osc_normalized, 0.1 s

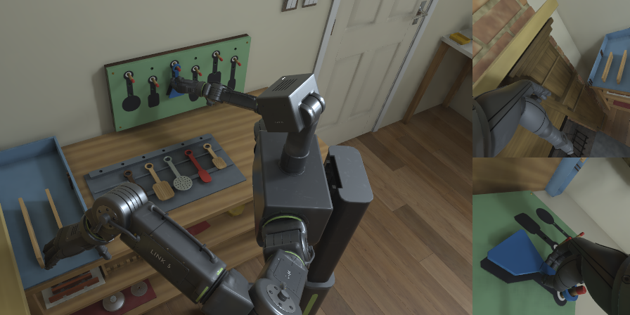R 409 -735 243, 52 -86 -3, 86 52 -1, 14, tips 11 26 104, 19 52 105, 5 52 105, -9 36 47, -18 35 43. L 505 290 547, 0 0 -100, -100 0 0, 81, tips 13 10 103, 18 -89 104, 3 -90 105, -11 -90 102, -24 -88 86. Base. Camera 281 711 1276, -8 -70 -71, -99 1 10

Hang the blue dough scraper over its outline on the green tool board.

[0.001, -0.001, 0.008, 0.000, 0.000, 0.000, 1.00, 0.000, 0.000, 0.000, 0.000, 0.000, 0.000, 0.000, 0.000, 0.000, 0.000, 0.000, 0.000, 0.000, 0.000, 0.000, 0.000, 0.000, 0.000, 0.000, 0.000, 0.000, -1.00, 0.000, 0.000, 0.000, 0.000, 0.000, 0.000, 0.000, 0.000, 0.000, 0.000, 0.000, 0.000, 0.000, 0.000, 0.000, 0.000, 0.000, 0.000]
